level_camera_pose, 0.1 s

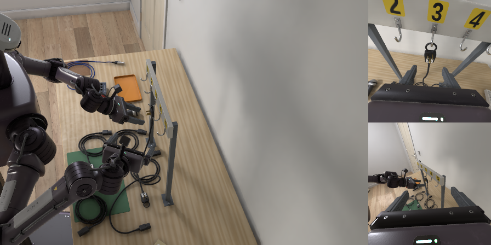R -75 978 779, 23 38 90, 96 4 -26, 110. L -82 1199 1092, 82 53 20, 27 -6 -96, 66. Camera 1606, 6 74 66, 100 -8 0
R481745445523538590596504474110 L479800523582553520527494404066

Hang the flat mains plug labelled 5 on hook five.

L483800524582553521528493404066
